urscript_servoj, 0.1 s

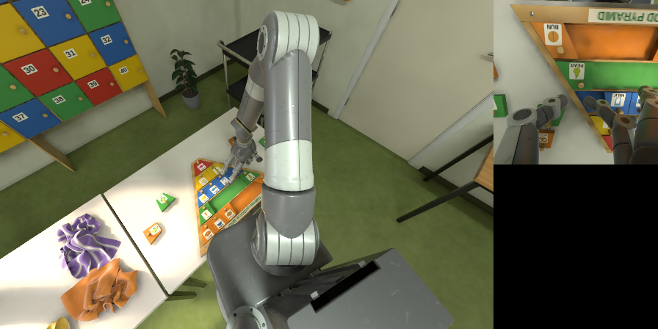R joints 27 45 14 121 -37 21 -98, 482 -105 85, -1 1 -100, -27 96 1, 28, tips 0 -26 175, 30 112 167, 0 25 178, -30 111 167. Torso joints 842. Base. Camera 0 126 946, 47 -24 -85, -45 -89 0
servoj([0.4752, 0.7823, 0.2479, 2.1100, -0.6408, 0.3691, -1.7043])
rq_move(208)
set_thumb([0.000, -0.026, 0.175])
set_index([0.030, 0.112, 0.167])
set_middle([0.000, 0.025, 0.178])
set_ring([-0.030, 0.111, 0.167])
set_torso([0.842])
set_base([0.000, 0.000, 0.0000])

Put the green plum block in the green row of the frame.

servoj([0.5113, 0.8266, 0.3010, 1.9590, -0.6424, 0.5087, -1.7913])
rq_move(205)
set_thumb([0.000, -0.027, 0.175])
set_index([0.030, 0.123, 0.158])
set_ring([-0.030, 0.123, 0.158])
set_base([0.000, 0.000, -0.0002])
